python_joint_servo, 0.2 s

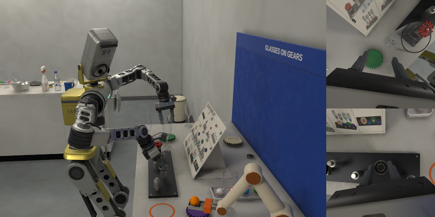R joints 83 86 -102 132 -123 52 41, 394 -299 87, 49 13 -86, 27 -96 0, 39. L joints 104 47 -107 113 -85 65 4, 432 135 144, 13 -23 -97, -87 -50 0, 67. Torso joints 414. Base. Camera 383 -1530 769, 1 95 -31, 100 -2 -2
right.servo_j([1.453, 1.500, -1.776, 2.298, -2.142, 0.910, 0.708])
right.gripper.move(0.039)
left.servo_j([1.815, 0.821, -1.875, 1.967, -1.481, 1.132, 0.067])
left.gripper.move(0.067)
torso.move(0.414)
base.move(0.000, 0.000, 0.000)

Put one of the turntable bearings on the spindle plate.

right.servo_j([1.441, 1.495, -1.782, 2.292, -2.159, 0.899, 0.717])
right.gripper.move(0.029)
